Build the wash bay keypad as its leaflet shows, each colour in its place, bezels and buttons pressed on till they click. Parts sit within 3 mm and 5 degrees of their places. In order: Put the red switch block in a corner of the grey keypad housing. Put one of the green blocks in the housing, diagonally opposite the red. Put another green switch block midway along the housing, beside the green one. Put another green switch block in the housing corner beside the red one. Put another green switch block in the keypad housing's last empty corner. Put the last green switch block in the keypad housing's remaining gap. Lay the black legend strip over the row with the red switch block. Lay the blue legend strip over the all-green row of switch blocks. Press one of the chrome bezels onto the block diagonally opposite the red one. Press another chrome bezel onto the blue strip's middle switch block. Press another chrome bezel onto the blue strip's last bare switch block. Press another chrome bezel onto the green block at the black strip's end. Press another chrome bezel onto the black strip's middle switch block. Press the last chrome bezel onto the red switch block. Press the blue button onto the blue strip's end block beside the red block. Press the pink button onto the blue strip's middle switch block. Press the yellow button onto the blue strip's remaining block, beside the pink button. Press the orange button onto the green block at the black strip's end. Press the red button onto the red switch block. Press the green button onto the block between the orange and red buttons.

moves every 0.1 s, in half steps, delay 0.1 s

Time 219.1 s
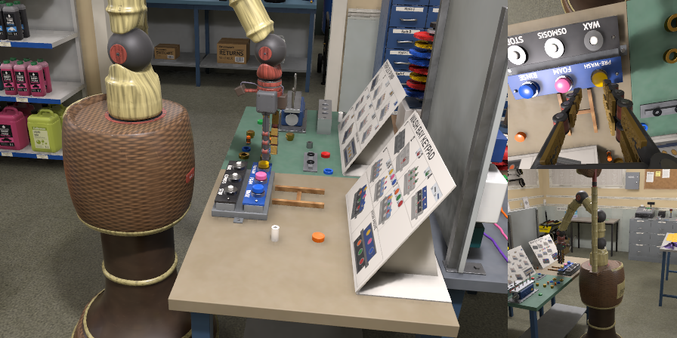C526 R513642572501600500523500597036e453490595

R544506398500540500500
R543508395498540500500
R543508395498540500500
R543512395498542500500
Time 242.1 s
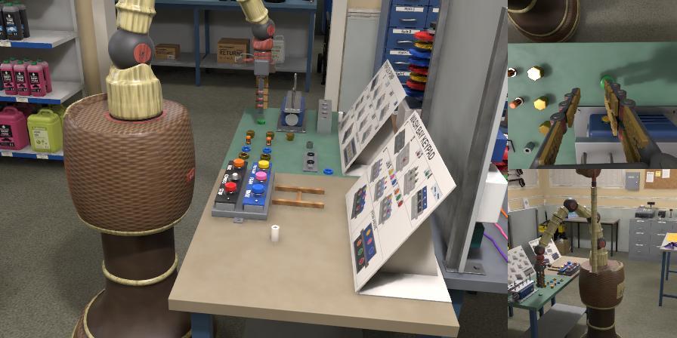C526 R510650696500600499507501600041e459501651

R503500530
hold
hold
hold
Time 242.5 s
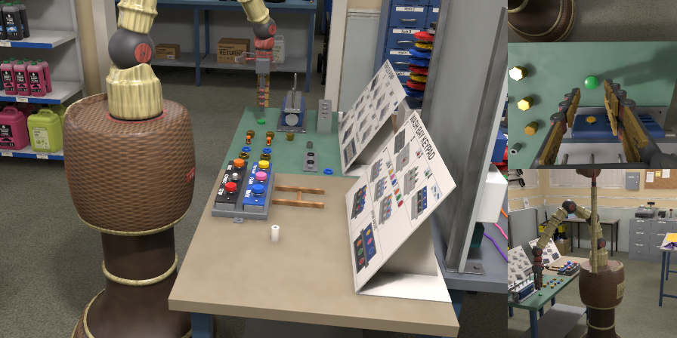C526 R511651704500600500507500600041e460503656

hold
R498498501
R498500500
R498514500
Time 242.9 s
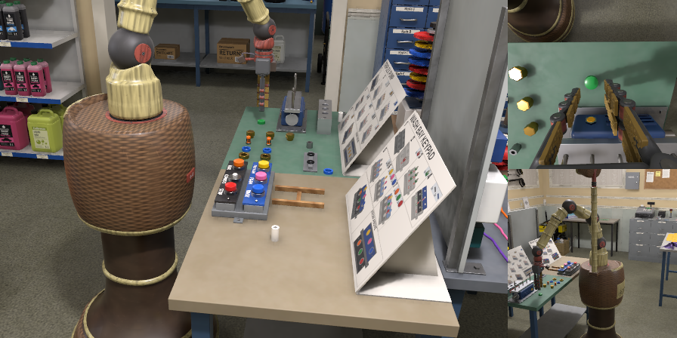C526 R511651704500600500507500600041e460503656

R497530497
R496544499
R496546499
R496540499
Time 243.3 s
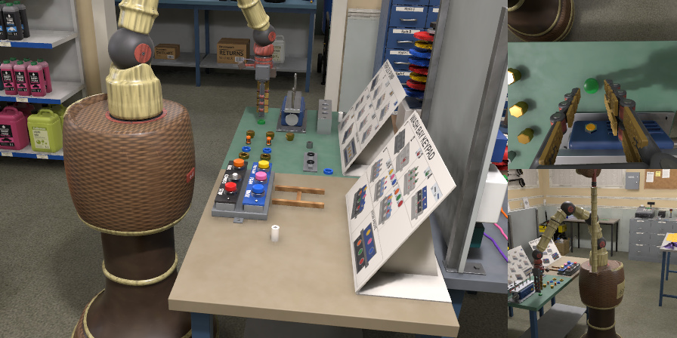C526 R511658704500600500507500600041e462506658

R497530497500500500460
R499516498
R499506498
R498498500
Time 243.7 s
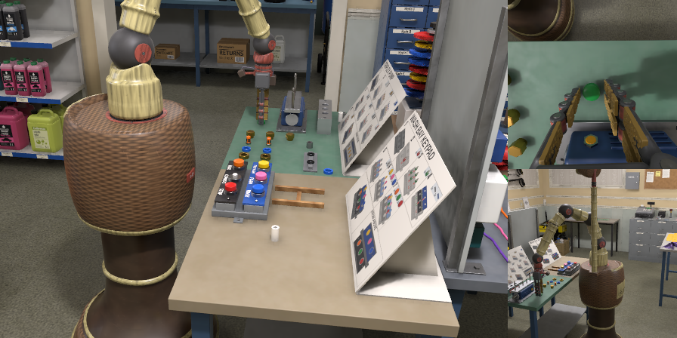C526 R511664704500600500507500600040e465511661

hold
hold
hold
hold
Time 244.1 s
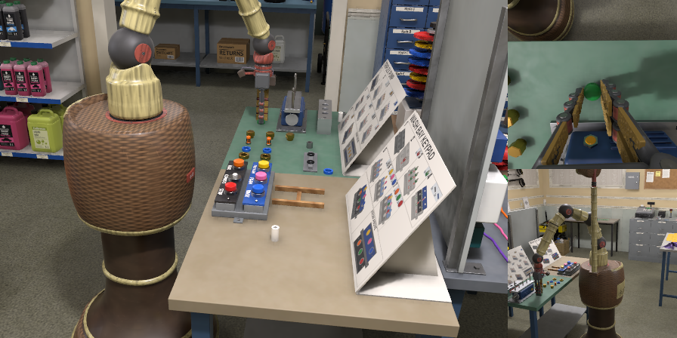C526 R511665704500600500507500600028e465511661

hold
hold
hold
R497496495
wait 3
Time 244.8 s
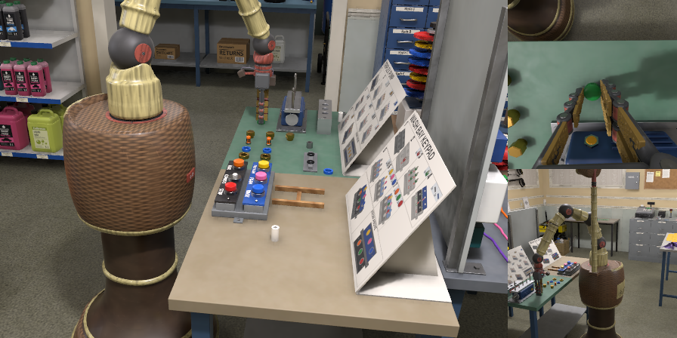C526 R510665704500600500507500600028e465511660

R498478500
R497458497
R496430484
R493422463
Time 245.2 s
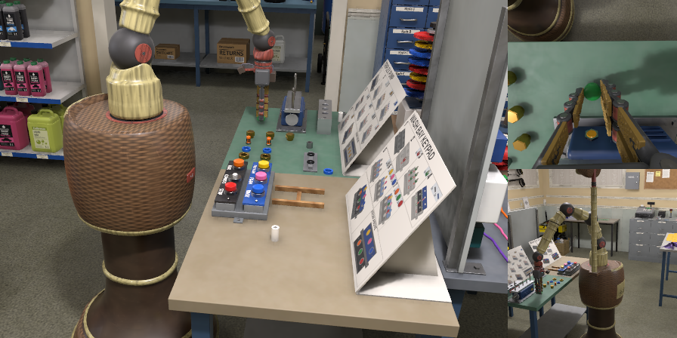C526 R510660704500600500507500600028e464508659

R490436432
R485464403
R483484386
R482486384
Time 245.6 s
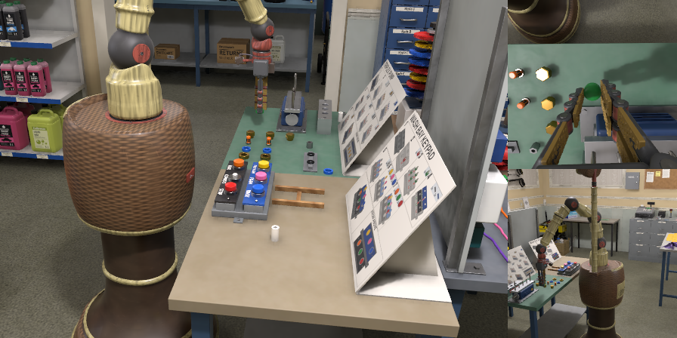C526 R508649689500600501507499600028e458499648

R482488384
R482488384
R480488382
R482488382
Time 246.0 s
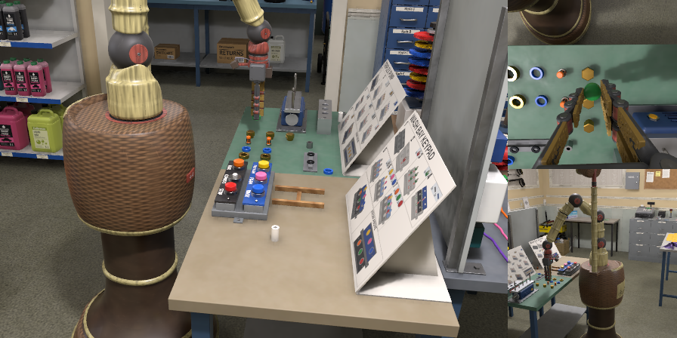C526 R505647666500600501507499600028e454493636

R482488382
R482488384
R482488384
R482488384
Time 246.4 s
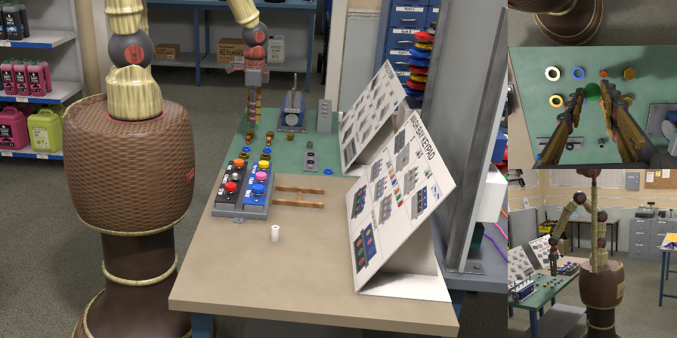C526 R503645646500600501507499600028e449489624

R482488382
R482490382
R482490382
R482490384
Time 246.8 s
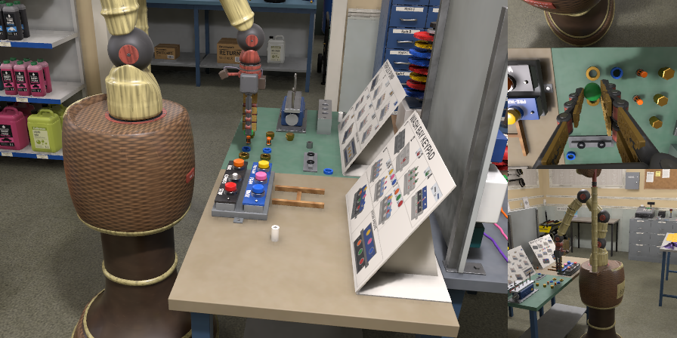C526 R499643620500600502507498600028e443486614

R482492384
R482494382
R482494382
R482494382
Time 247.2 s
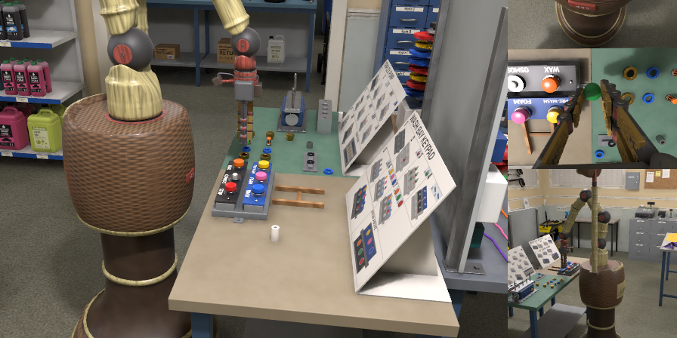C526 R496642597500600502507498600028e440485606

R482496382
R484498383
R484500385
R485504395
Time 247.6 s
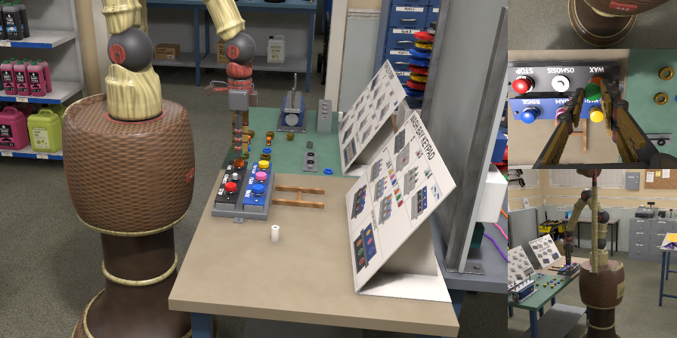C526 R493642574500600502507498600028e440486598

R488518425
R492530457
R496524483
hold
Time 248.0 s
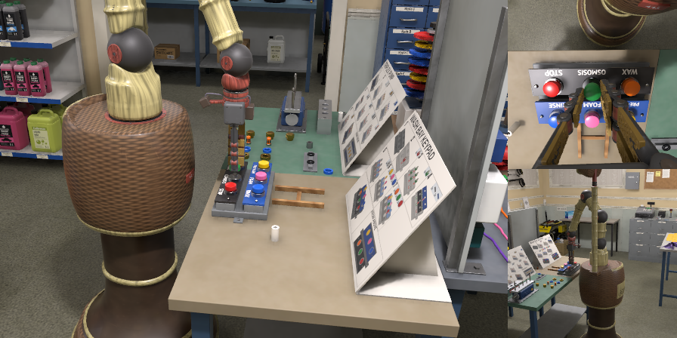C526 R491646560500600501507499600028e444488591

hold
hold
hold
R500498500
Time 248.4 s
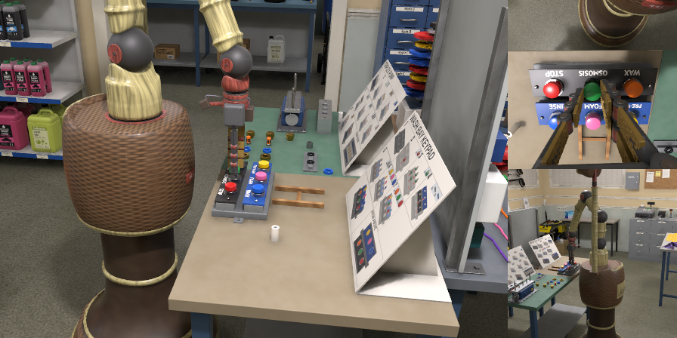C526 R491647560500600500507500600028e444489590

hold
hold
hold
R498498501
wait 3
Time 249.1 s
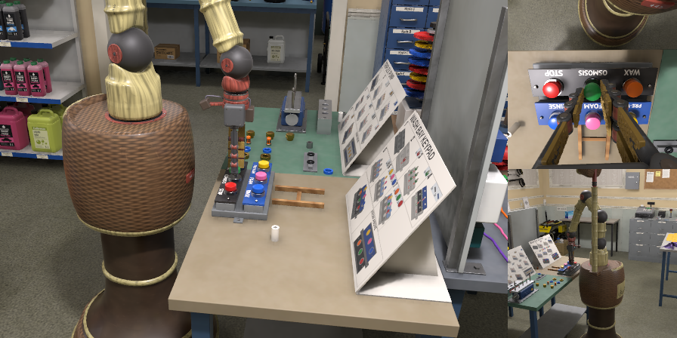C526 R491647560500600500507500600028e445489590

R500500502
R500504502
R500508500
R498512500
R498514500
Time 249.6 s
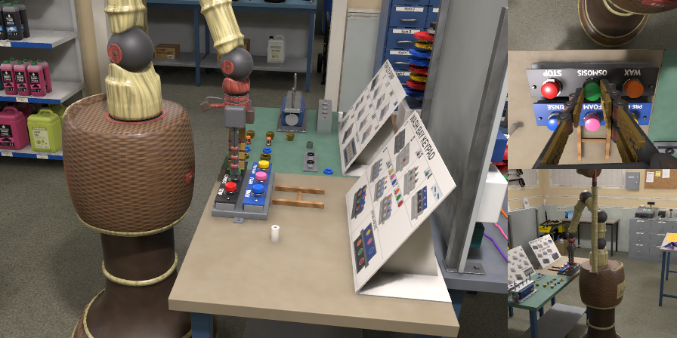C526 R491648560500600500507500600028e446490589

R498512501
R500510500
R500514500
hold
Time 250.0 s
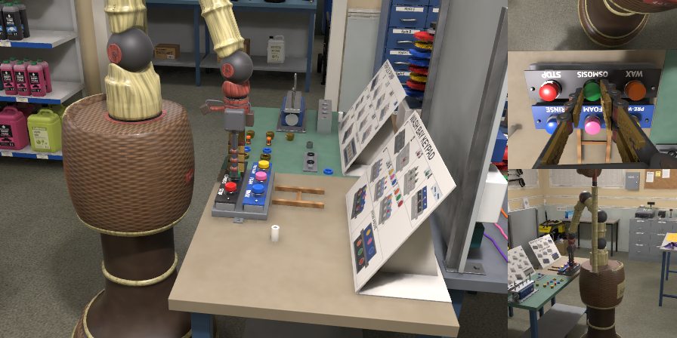C526 R491650560499600500507500600028e447491588

hold
R500504502
R500494502
R500490502
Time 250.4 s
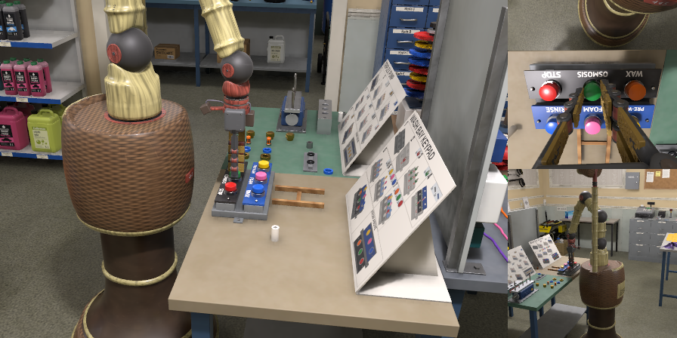C526 R491650560499600500507500600028e448491588

hold
hold
R500490502500500498510
R500490500500500498508
